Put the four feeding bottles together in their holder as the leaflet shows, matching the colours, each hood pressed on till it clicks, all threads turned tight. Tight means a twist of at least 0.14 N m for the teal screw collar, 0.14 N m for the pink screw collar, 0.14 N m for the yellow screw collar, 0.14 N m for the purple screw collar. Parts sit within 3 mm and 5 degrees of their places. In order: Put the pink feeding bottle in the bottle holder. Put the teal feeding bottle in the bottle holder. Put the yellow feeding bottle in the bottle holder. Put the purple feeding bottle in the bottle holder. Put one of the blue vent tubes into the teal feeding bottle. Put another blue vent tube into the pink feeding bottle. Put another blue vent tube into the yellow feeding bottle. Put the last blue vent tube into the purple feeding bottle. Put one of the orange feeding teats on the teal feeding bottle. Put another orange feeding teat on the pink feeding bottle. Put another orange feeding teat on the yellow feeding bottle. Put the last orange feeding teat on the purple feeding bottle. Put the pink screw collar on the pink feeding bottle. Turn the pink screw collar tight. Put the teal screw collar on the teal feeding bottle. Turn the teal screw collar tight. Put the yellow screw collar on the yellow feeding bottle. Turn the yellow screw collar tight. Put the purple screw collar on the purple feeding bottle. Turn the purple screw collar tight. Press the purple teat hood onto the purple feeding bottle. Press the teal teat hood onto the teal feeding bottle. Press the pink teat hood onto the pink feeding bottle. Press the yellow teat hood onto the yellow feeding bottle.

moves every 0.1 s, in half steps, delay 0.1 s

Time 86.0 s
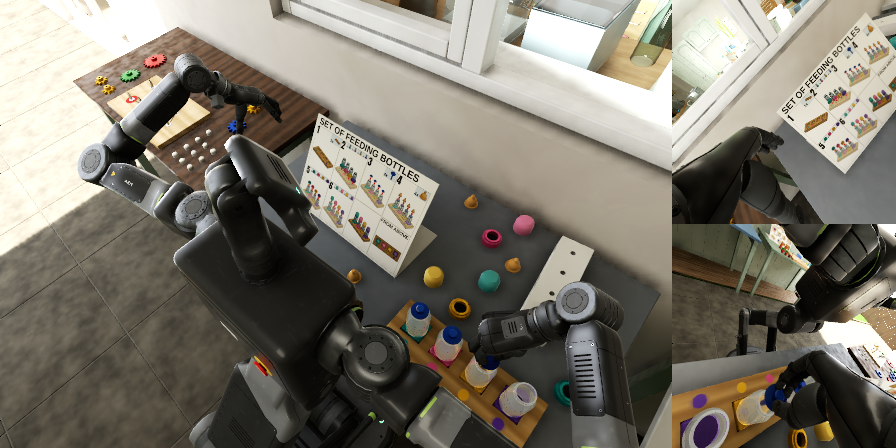C554 R556698309499600500400499504009t515535625i523561625m506558625r490543556l478541551e560653239 L429669461500600500412500453096t515512623i521394624m504394625r487393622l472396602e347653413

hold
hold
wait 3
R503504504
R504504505
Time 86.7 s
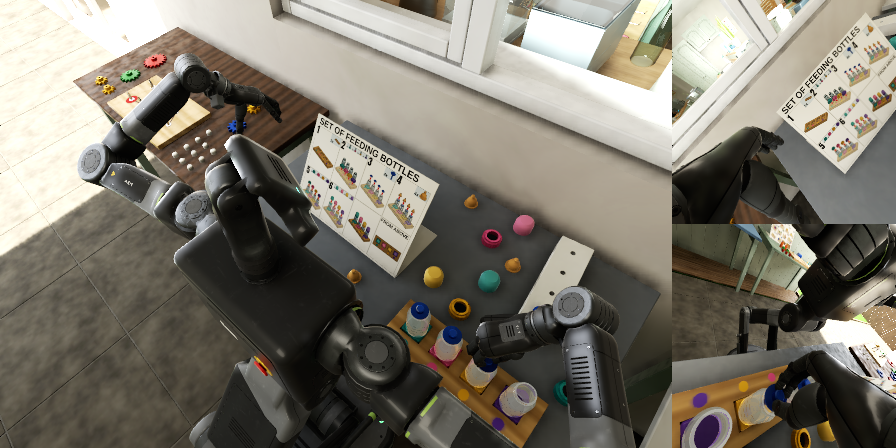C554 R555700309499600501400499504009t515535625i523561625m506558625r490543556l478541551e560653239 L429669461500600500411501453096t515512623i521394624m504394625r487393622l472396602e347653413

hold
Rt500514495
hold
hold
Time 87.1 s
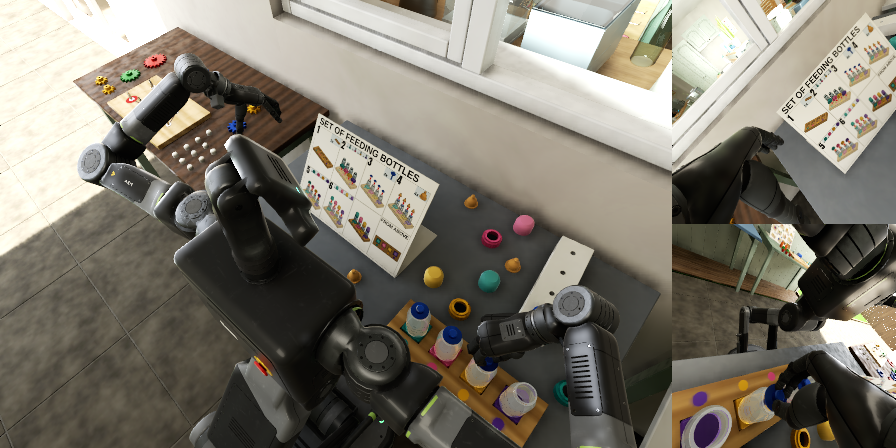C554 R556701309499600501400499504009t515535624i523561625m506558625r490543556l478541551e560653239 L429669461500600500411500453096t515512623i521394624m504394625r487393622l472396602e347653413

hold
R504506502
R504510502
R504512502
